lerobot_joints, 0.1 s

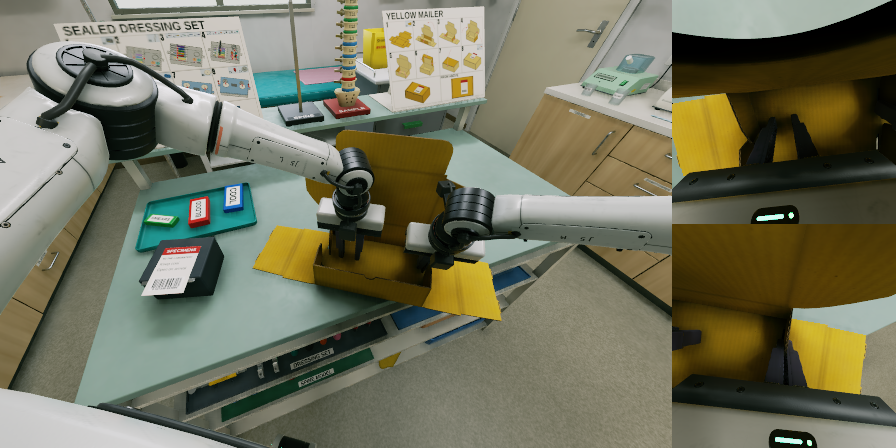R joints 95 28 -113 102 -112 64 -99, 521 -112 18, 35 0 -94, 0 -100 0, 3. L joints 102 13 -122 85 -82 59 -111, 518 63 16, 14 0 -99, 1 -100 0, 28. Torso joints 326. Base. Camera 143 17 498, 69 15 -71, 21 -98 0
{"right_j1.pos": 94.6, "right_j2.pos": 28.4, "right_j3.pos": -112.7, "right_j4.pos": 101.6, "right_j5.pos": -111.6, "right_j6.pos": 64.5, "right_j7.pos": -99.4, "right_grip.pos": 2, "left_j1.pos": 102.0, "left_j2.pos": 13.4, "left_j3.pos": -122.4, "left_j4.pos": 84.8, "left_j5.pos": -82.1, "left_j6.pos": 59.3, "left_j7.pos": -111.4, "left_grip.pos": 22, "t1.pos": 326.2, "forward.pos": 0.0, "left.pos": 0.0, "turn_left.pos": 0.0}

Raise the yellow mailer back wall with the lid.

{"right_j1.pos": 93.2, "right_j2.pos": 27.7, "right_j3.pos": -113.3, "right_j4.pos": 100.1, "right_j5.pos": -112.0, "right_j6.pos": 63.2, "right_j7.pos": -100.1, "right_grip.pos": 4, "left_j1.pos": 100.8, "left_j2.pos": 13.3, "left_j3.pos": -123.1, "left_j4.pos": 84.1, "left_j5.pos": -82.9, "left_j6.pos": 58.3, "left_j7.pos": -111.5, "left_grip.pos": 22, "t1.pos": 324.3, "forward.pos": 0.0, "left.pos": 0.0, "turn_left.pos": 0.0}
